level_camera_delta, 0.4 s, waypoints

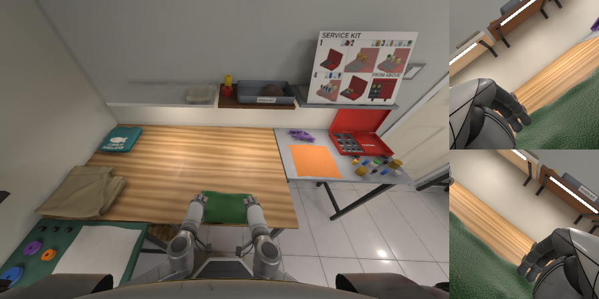R 104 701 253, -3 88 48, -5 -48 88, 45, tips 14 20 134, 25 81 135, 7 81 135, -11 82 132. L -99 702 265, 6 88 47, -11 48 -87, 44, tips 14 -21 134, 25 -81 135, 6 -81 135, -11 -82 131. Base. Head 0 48. Camera 737, 0 74 67, 100 0 0

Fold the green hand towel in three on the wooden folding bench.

R499501482500500500505t499494500m500499500 L499501481502500500506t499506500i500501500m500501500r500501500 B500500500
